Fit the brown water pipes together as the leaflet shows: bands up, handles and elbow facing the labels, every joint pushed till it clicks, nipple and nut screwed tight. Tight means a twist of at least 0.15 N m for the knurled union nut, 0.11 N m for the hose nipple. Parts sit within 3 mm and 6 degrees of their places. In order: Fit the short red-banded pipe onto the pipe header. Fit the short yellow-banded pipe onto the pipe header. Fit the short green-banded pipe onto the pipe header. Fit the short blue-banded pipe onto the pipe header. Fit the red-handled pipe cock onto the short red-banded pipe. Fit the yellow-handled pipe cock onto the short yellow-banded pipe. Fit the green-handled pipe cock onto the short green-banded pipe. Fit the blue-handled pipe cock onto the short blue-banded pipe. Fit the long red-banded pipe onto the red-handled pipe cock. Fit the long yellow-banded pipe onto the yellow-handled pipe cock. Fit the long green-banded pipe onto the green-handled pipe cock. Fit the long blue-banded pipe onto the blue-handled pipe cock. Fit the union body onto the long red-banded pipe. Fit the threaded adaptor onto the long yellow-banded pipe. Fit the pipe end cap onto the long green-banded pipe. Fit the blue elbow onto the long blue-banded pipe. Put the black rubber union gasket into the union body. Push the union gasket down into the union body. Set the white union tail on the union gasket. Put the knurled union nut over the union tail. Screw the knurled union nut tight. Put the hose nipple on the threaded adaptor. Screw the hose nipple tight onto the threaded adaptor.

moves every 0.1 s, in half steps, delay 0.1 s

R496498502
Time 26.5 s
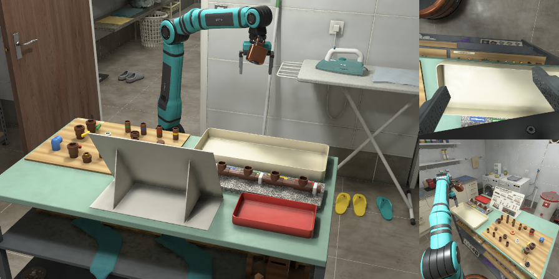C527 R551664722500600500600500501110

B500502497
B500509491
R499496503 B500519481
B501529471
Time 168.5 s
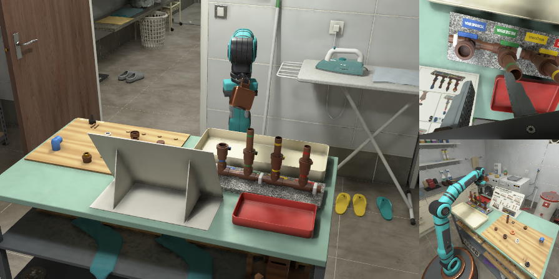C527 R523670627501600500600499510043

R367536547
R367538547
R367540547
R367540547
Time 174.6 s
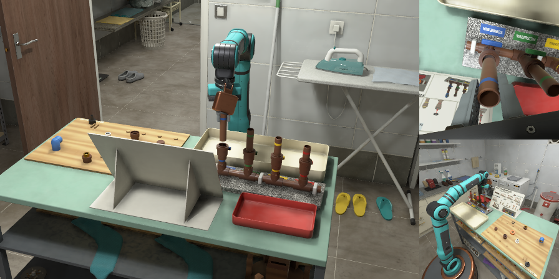C527 R515676630500600500600500510024

R501510502
R499522503
R499532503
R499532503
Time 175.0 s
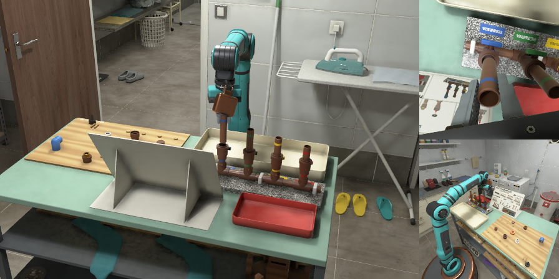C527 R515679630500600500600500510024

R499530503
R501530502
R499530503
R501526502
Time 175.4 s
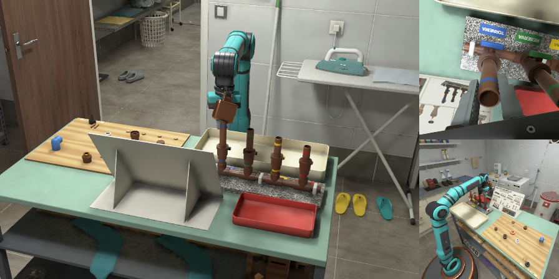C527 R515685630500600500600500510024

R501520502
R501516502500500500500
R500506500
R500496500
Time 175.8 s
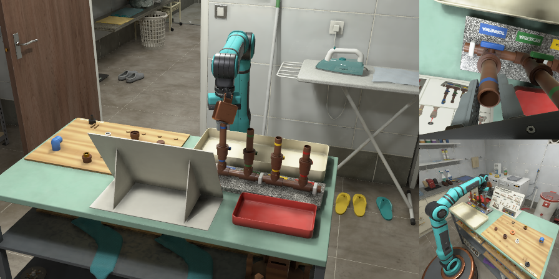C527 R515685630500600500600500510024

R501494502
hold
hold
hold
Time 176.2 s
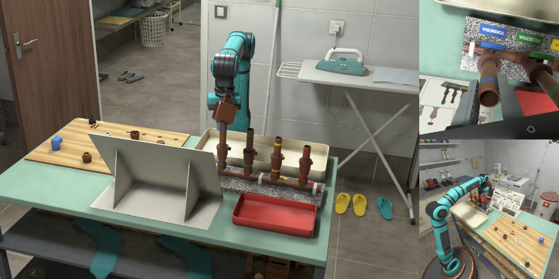C527 R515685630500600500600500510024

hold
R499494503500500500516
hold
hold
hold
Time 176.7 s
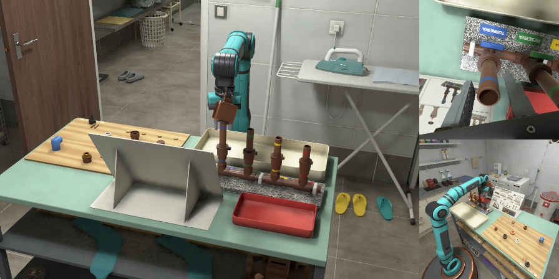C527 R515684630500600500600500510040

R501488502
R501470502
R498442505
R494410510
R475404526
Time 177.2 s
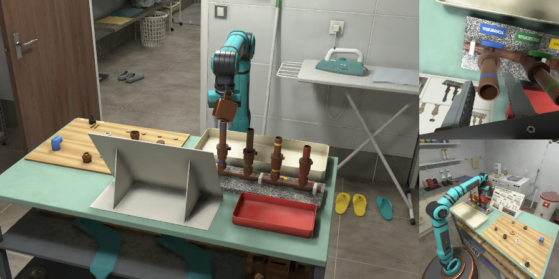C527 R515679630500600500600500510040

R446422548
R418462572500500500507
R400504586
R397536592500500500506
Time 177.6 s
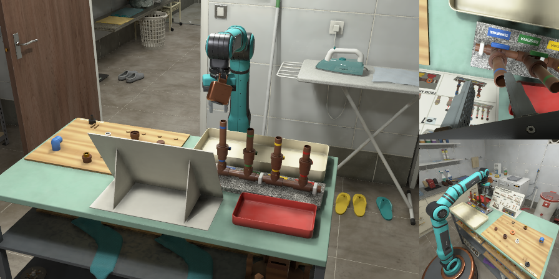C527 R506669637500600500600500510047

R399552591
R398560590498498501505
R398560590
R398562590
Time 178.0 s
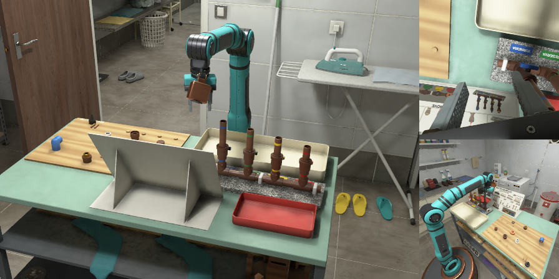C527 R490677651500600500599500510058

R399560591501500502500
R396560590
R396560590
R396562590
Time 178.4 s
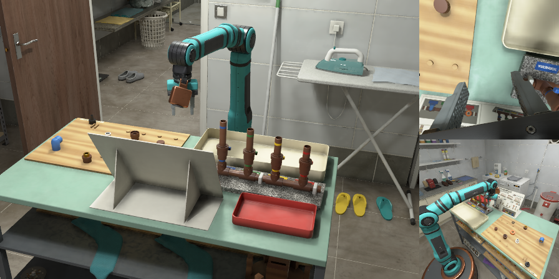C527 R474687665500600500599500510058

R399562591
R398562590
R398562590
R397562588
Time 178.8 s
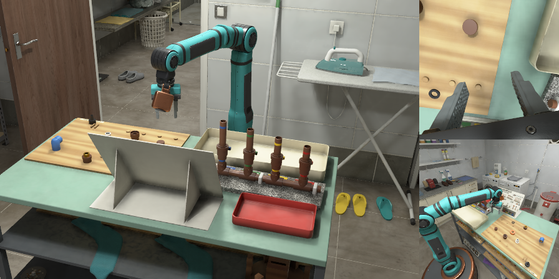C527 R457697679500600500599500510058

R398560590
R398560590
R398562590
R402566585
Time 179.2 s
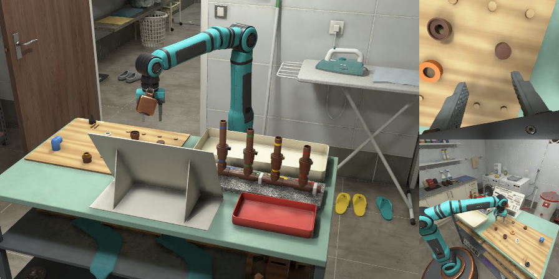C527 R441707693500600500599500510058

R408568579
R423564565
R445556547
R467540528
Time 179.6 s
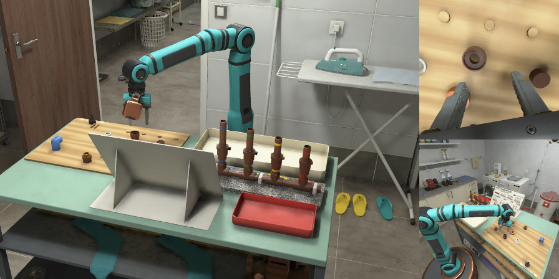C527 R426718705500600500599500510058

R487524514
hold
hold
hold
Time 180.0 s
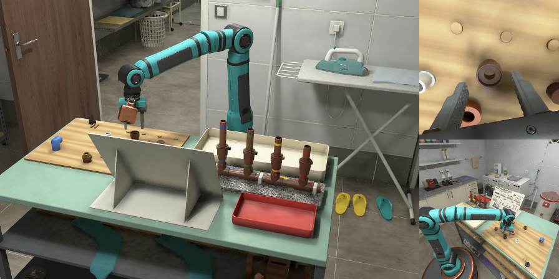C527 R424722707500600500599500510058

hold
hold
hold
R502498499
R504498498
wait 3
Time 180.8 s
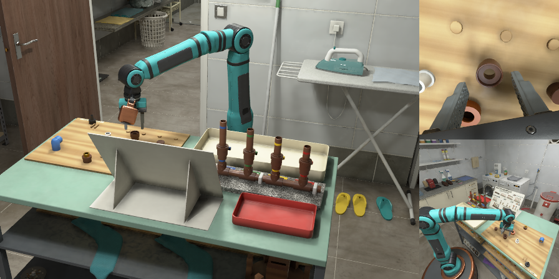C527 R424722707500600500599500510058

hold
R501508502
R502520504
R502538504
R502548504
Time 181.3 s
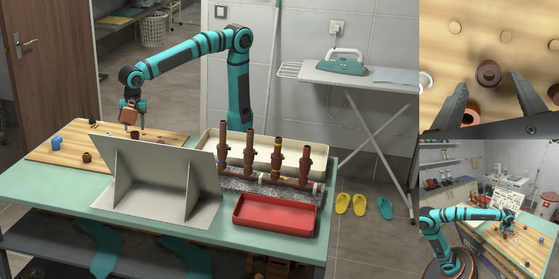C527 R424725707500600500599500510058

R501548502
R501538502
R501522502
R503510501
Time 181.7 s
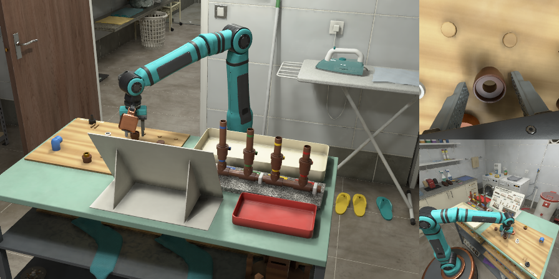C527 R424732707500600500599500510058

hold
R502498499500500500460
R501498502500500500460
R501498502500500500460
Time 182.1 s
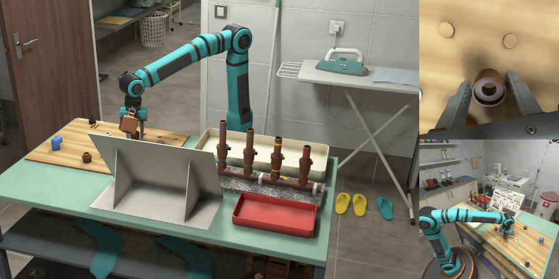C527 R424733707500600500599500510039

R501498502500500500490
R503494501500500500490
R505480497500500500490
R512462494
R533440481
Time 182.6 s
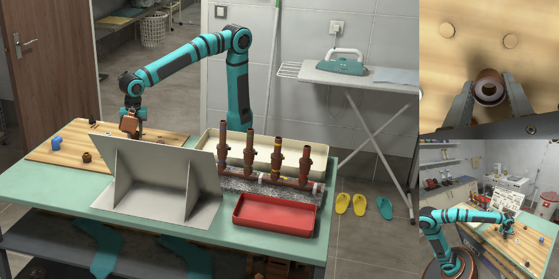C527 R424731707500600500599500510038

R557426463
R582422446
R599424435
R608428430
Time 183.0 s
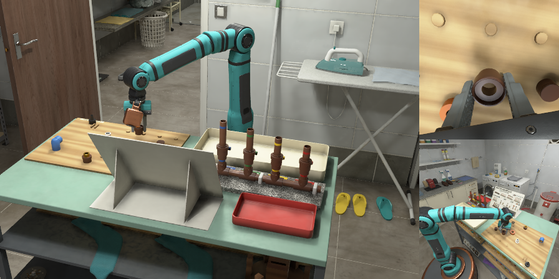C527 R433721701499600500599500510038

R611430428
R613432427
R615434426
R616438428
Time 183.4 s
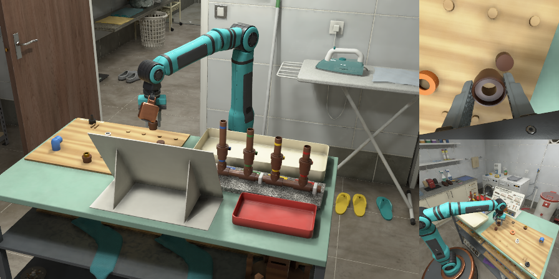C527 R450710690499600501599501510038

R618440427
R619442429
R621444430
R621446430
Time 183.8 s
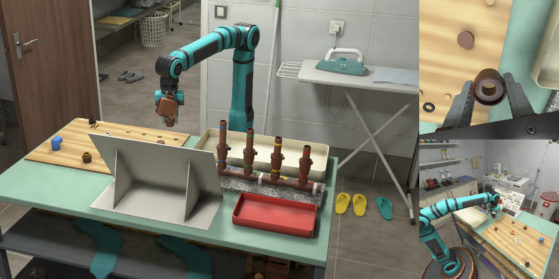C527 R469700678499600501599501510038

R622448432
R624448431
R625450432
R625452432
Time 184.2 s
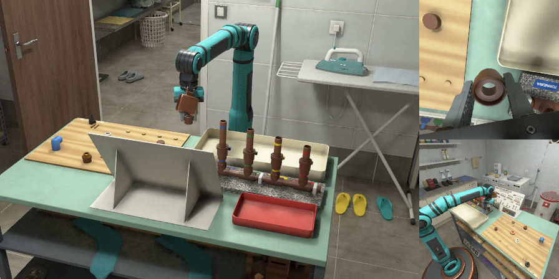C527 R488692667499600500599501510038

R626454434
R627456431
R628458433
R627460431
